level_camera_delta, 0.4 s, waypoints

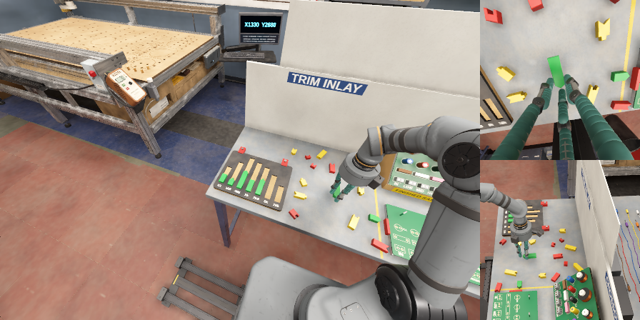R 385 632 352, 1 100 0, 99 -1 16, 27. Base. Camera 680, 0 77 64, 100 0 0

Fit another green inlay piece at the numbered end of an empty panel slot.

R463490502500430500497 B500500500
